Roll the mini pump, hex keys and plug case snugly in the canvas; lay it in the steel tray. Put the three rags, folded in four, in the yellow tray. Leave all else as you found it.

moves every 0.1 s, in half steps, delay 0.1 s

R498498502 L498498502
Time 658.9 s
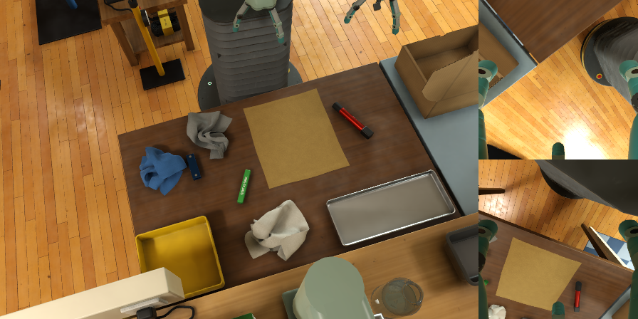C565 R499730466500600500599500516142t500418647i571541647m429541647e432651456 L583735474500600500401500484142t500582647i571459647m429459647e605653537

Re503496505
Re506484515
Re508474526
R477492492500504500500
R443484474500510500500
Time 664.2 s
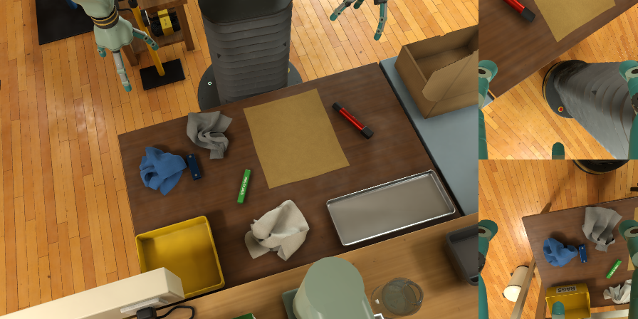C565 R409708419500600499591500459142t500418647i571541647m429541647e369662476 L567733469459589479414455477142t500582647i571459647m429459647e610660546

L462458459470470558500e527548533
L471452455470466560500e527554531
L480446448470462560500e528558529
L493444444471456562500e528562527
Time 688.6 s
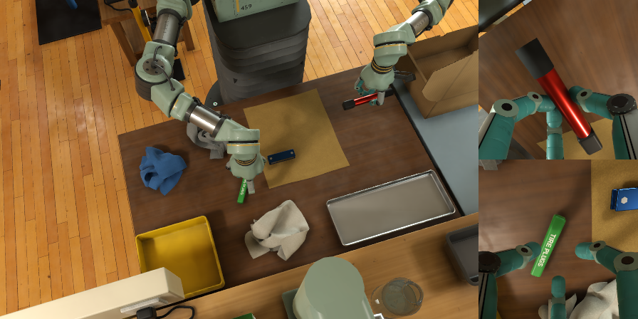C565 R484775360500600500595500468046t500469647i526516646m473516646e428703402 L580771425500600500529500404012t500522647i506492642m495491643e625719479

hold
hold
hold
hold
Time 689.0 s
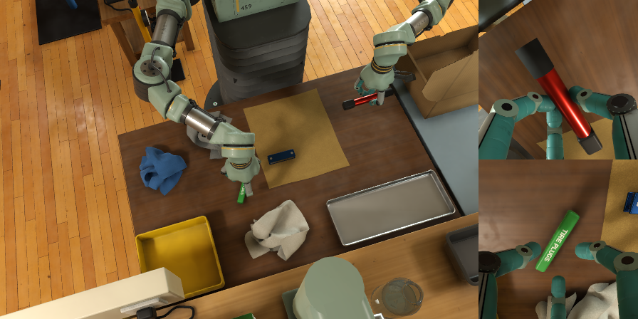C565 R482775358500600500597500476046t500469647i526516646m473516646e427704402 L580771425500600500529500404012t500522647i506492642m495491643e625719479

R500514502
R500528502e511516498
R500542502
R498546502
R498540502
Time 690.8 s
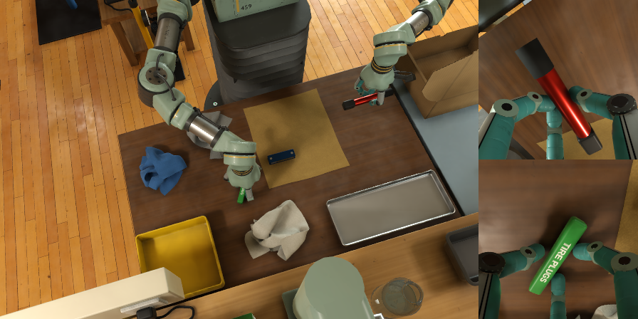C565 R482786358500600500597500476037t500474647i524514646m477513646e428710402 L580771425500600500529500404012t500522647i506492642m495491643e625719479

Rt500505500m504498500
Rt500505500i497498500m504498500
Rt500505500i497498500m504498500
Rt500503500i497498501m504497500
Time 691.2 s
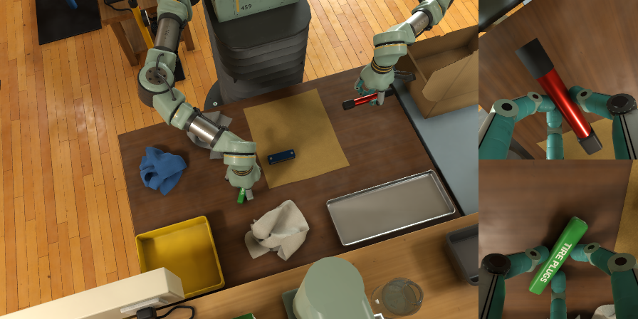C565 R482786358500600500597500476028t500480647i521512646m481512647e428710402 L580771425500600500529500404012t500522647i506492642m495491643e625719479

Rt500500499i497498501m499500500
Rt500499499i496497500
R497498504i495497499
Ri497498500
Rt500504499i496498498m505497498
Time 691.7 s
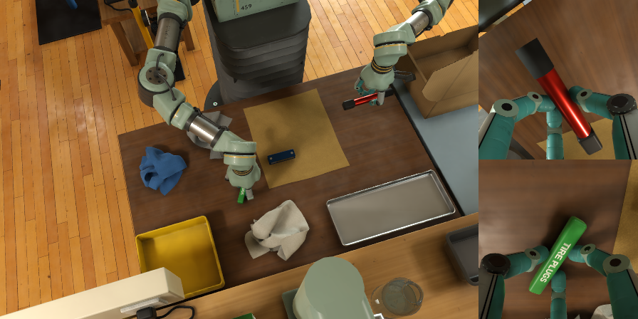C565 R482786358500600500597500476027t500478647i518510647m481512647e428710402 L580771425500600500529500404012t500522647i506492642m495491643e625719479

Rt500508497i494496496m509494496
Rt500510496i491493495m512493495
Ri493493496m508494496
Rt500510496i495493497m504495498
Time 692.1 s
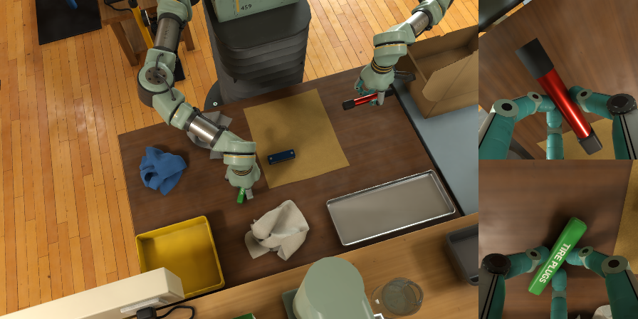C565 R482786358500600500597500476019t500480646i513510645m486510645e428710402 L580771425500600500529500404012t500522647i506492642m495491643e625719479

Ri498494498m500495499
Rt500509496i499493498m499494499
hold
hold
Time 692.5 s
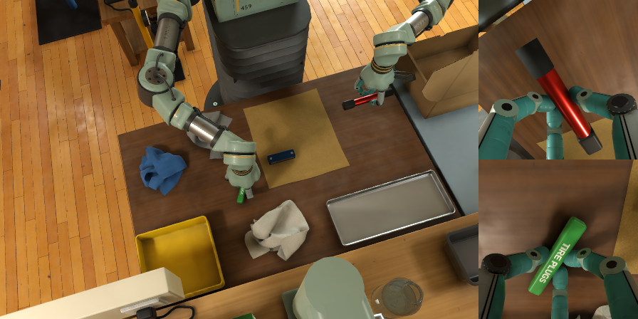C565 R482786358500600500597500476016t500480646i511509644m489509644e428710402 L580771425500600500529500404012t500522647i506492642m495491643e625719479

R502484502i500492498m499494499
R503472505i495495497m504496498
R505460507
R509458510
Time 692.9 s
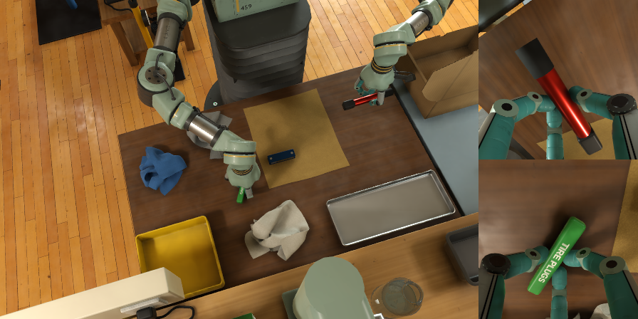C565 R482784358500600500597500476017t500479646i511508644m489509644e428709402 L580771425500600500529500404012t500522647i506492642m495491643e625719479

R519460517500512500500
R534464526500526500500
R547468534500536500500
R555468538500542500500
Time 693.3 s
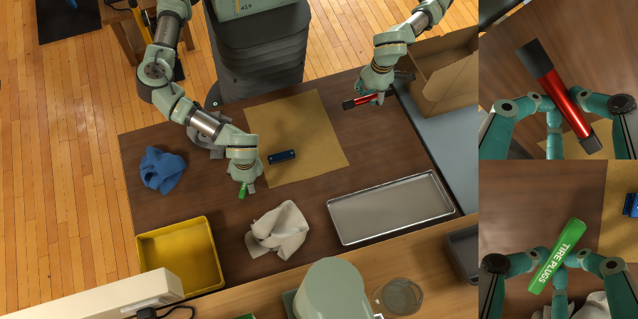C565 R485779360500600500596500471016t500479646i511509644m489509644e429705402 L580771425500600500529500404012t500522647i506492642m495491643e625719479

R554468540500542500500
R556470540500544500500
R564478543500544500500
R573488547500546500500
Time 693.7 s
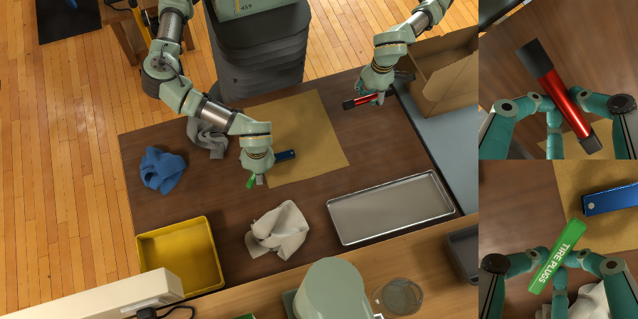C565 R494774366500600500587500451016t500479646i511509644m489509644e434700402 L580771425500600500529500404012t500522647i506492642m495491643e625719479

R581496550500546500500
R584498553500548500500e578478507
R584500553500548500500
R584500553500548498500
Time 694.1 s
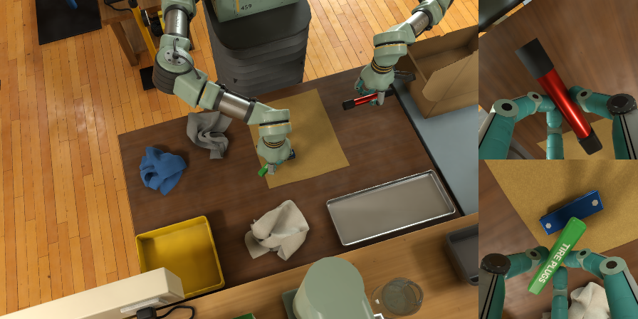C565 R506773373499600500572500431016t500479646i511509644m489509644e444696403 L580771425500600500529500404012t500522647i506492642m495491643e625719479

R584502553500548498500
R584500553500548498500
R586502553500548500500
R584502553500546500500
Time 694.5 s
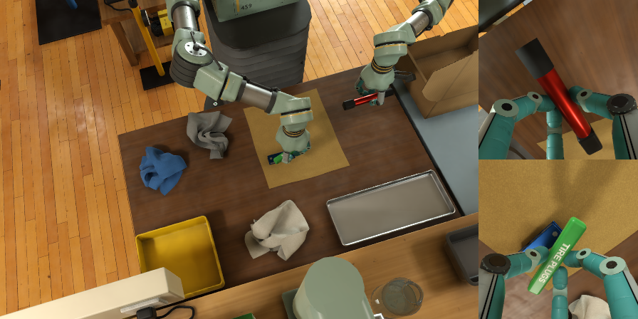C565 R519774380500600500552500415016t500479646i511509644m489509644e456693404 L580771425500600500529500404012t500522647i506492642m495491643e625719479

R576512545500536500500
R563522535500526498500
R556530528500518498500
R549536522500514498500
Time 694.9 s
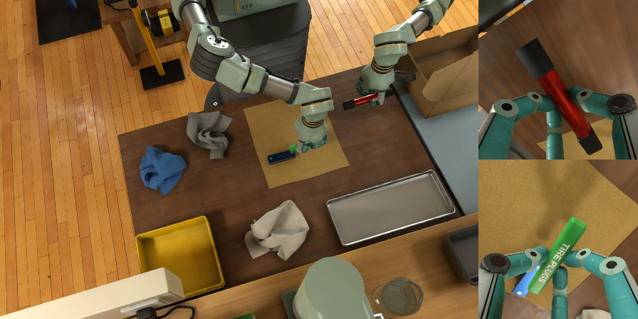C565 R532775387499600500533500406016t500479646i511509644m489509644e468693408 L580771425500600500529500404012t500522647i506492642m495491643e625719479

R534540516498510500500
R519542509
R507536505
R500528502
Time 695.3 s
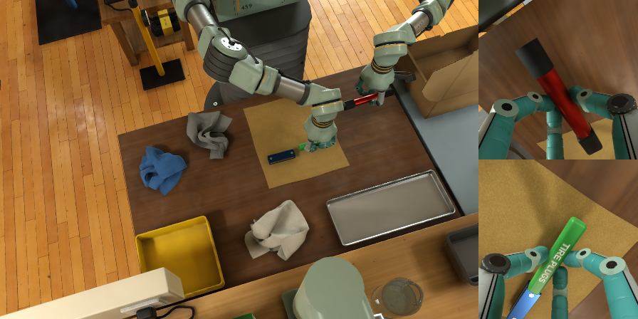C565 R538782390500600500527500404016t500479646i511509644m489509644e475697409 L580771425500600500529500404012t500522647i506492642m495491643e625719479

hold
hold
hold
hold
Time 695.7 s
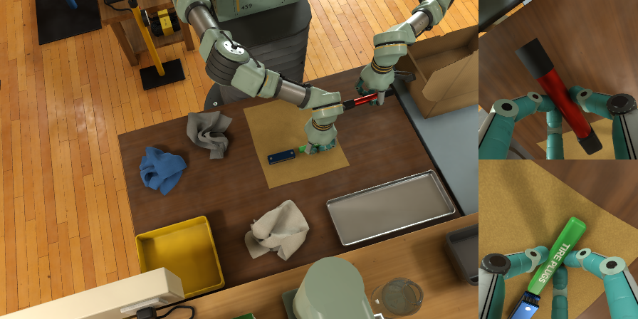C565 R538785390500600500527500404016t500479646i511509644m489509644e475700409 L580771425500600500529500404012t500522647i506492642m495491643e625719479

hold
Rt500505499i498497499m502498499
Rt500499500i499500500m501500500
Rt500498500i501501500m499501500
Rt500497500i503501500m497501500
Rt500497500i504502500m496502500
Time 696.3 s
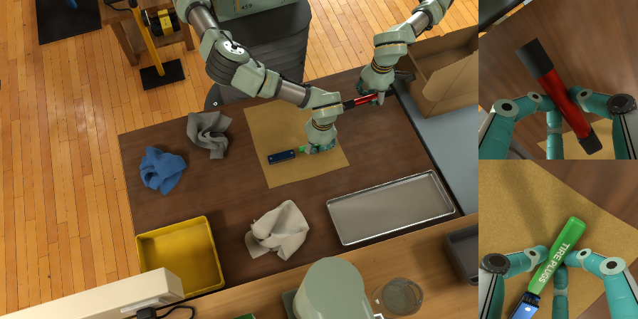C565 R538785390500600500527500404018t500478647i511510645m489510644e475700409 L580771425500600500529500404012t500522647i506492642m495491643e625719479

Rt500494500i509504501m492503501
Rt500496500i509503502m491503502
Ri508502502m492502502
Ri505501501m494501502
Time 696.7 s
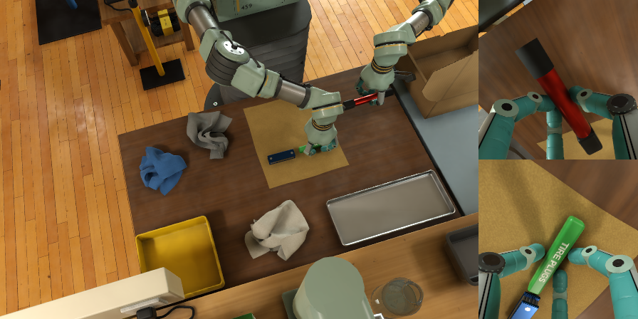C565 R538786390500600500527500404031t500473647i518513645m482512645e475700409 L580771425500600500529500404012t500522647i506492642m495491643e625719479

Ri503501500
hold
hold
R497480504i501500500m499501500
R497464504e503480505
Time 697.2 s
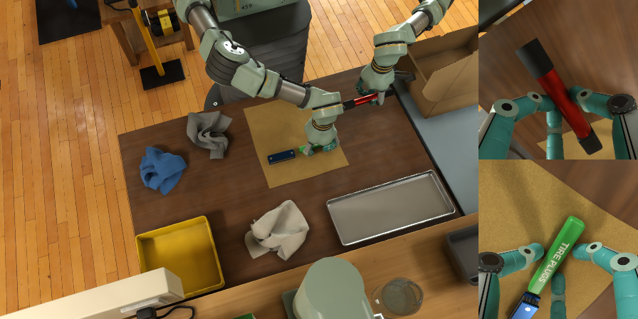C565 R538786390500600500527500404038t500472647i523514646m477513647e475700409 L580771425500600500529500404012t500522647i506492642m495491643e625719479

R498448502e503470507
R494444499500498500500
R474450486500488500500
R448460469502476500500
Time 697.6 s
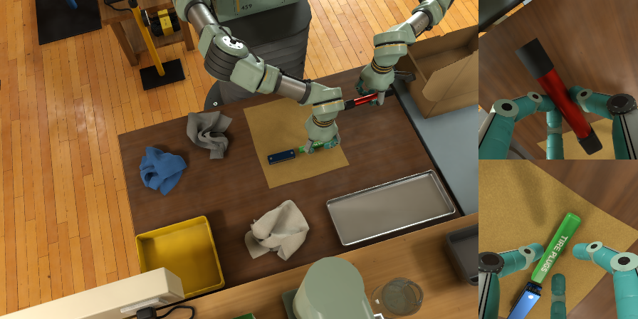C565 R538780390500600499527499404039t500472647i524514646m476514647e475695410 L580771425500600500529500404012t500522647i506492642m495491643e625719479

R429468454500466500500
R418472448500460500500
R416474445500458500500
R416474445500458500500
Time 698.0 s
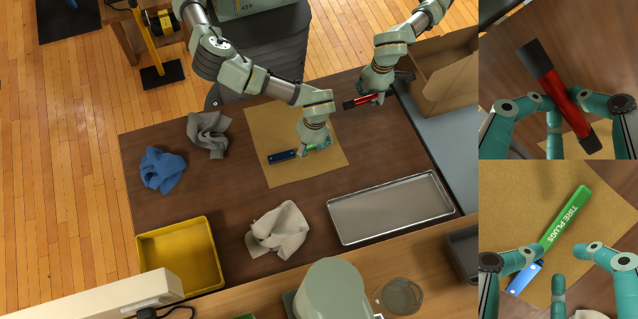C565 R530774384500600500541500409039t500472647i524514646m476514647e466693407 L580771425500600500529500404012t500522647i506492642m495491643e625719479

R416476445500458500500
R416476445500460500500
R415480449500458500500
R417486454500456500500
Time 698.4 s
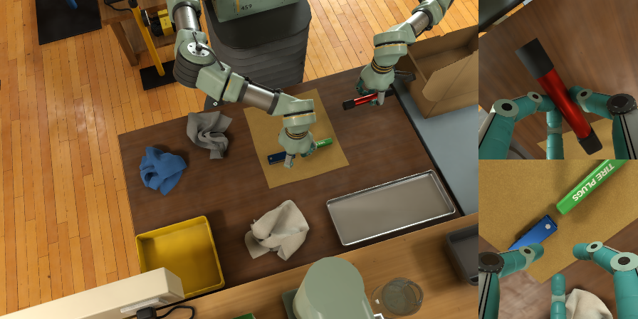C565 R517771375500600500560500420039t500472647i524514646m476514647e454694404 L580771425500600500529500404012t500522647i506492642m495491643e625719479

R418490458500456500500
R417494462500456500500e444514493
R417494462500454502500
R419494462498454500500
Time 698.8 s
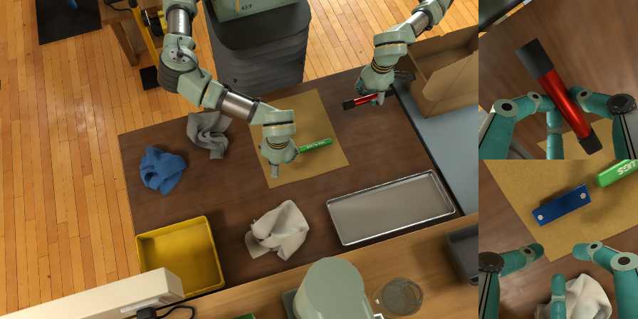C565 R505769368500600500577500436039t500472647i524514646m476514647e444696403 L580771425500600500529500404012t500522647i506492642m495491643e625719479

R419494462498454500500
R417494462498454500500
R417494462500456500500
R421494464500458500500
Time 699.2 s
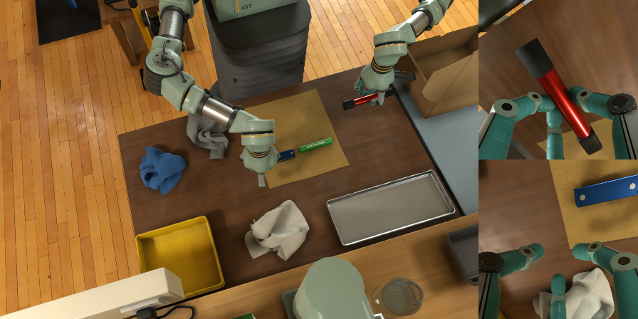C565 R493769362500600500590500457039t500472647i524514646m476514647e435698402 L580771425500600500529500404012t500522647i506492642m495491643e625719479

R442496474500468500500
hold
hold
hold
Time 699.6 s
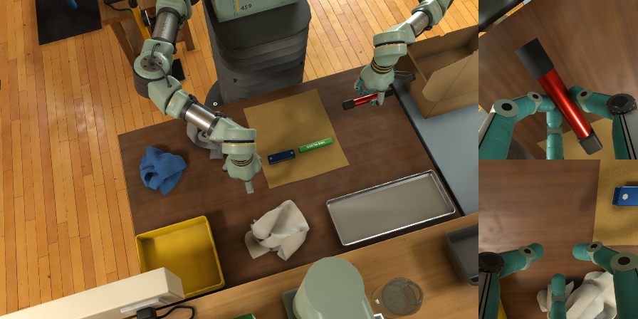C565 R483768357501600500597499475039t500472647i524514646m476514647e428701402 L580771425500600500529500404012t500522647i506492642m495491643e625719479

hold
hold
L466498484
L432498468
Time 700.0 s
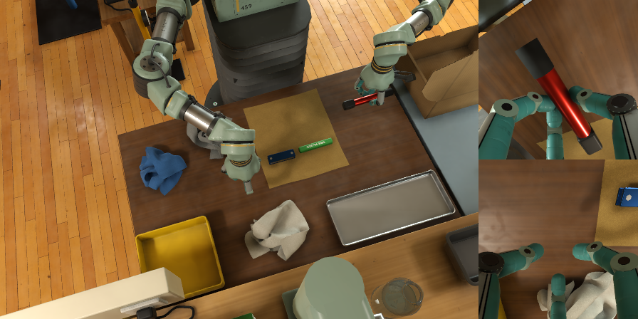C565 R483768357500600500597500476039t500472647i524514646m476514647e428701402 L580771425500600500529500404012t500522647i506492642m495491643e625719479

L402500453
L391500447
L388500445
R497498504 L387500447498502500500
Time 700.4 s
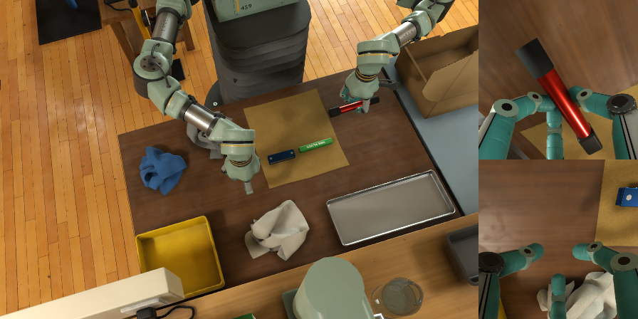C565 R483768357500600500597500476039t500472647i524514646m476514647e428701402 L567771418500600500529500404012t500522647i506492642m495491643e619719469

L387500447
L389500447
L390500445
L390500445500502500500
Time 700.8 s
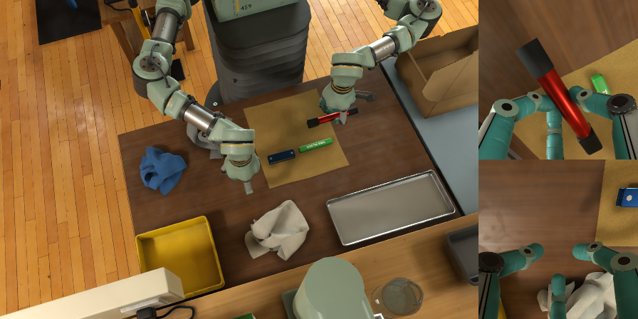C565 R482768357500600500597500476039t500472647i524514646m476514647e428701402 L550772410500600500528500404012t500522647i506492642m495491643e606718455

L387500447e397510428
L391502449
L410506456
L433512466
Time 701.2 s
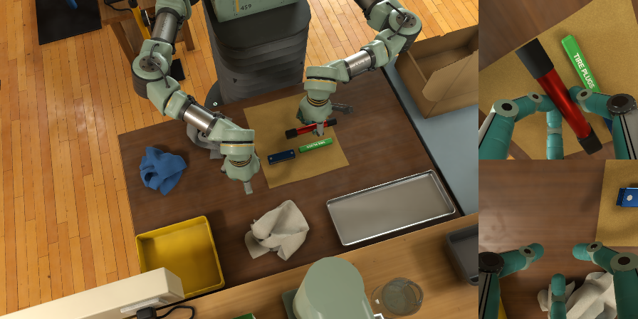C565 R482768357500600500597500476039t500472647i524514646m476514647e428701403 L533772401500600501527501404012t500522647i506492642m495491643e591718443

L452516474
L461518477
L463518478
L465518478
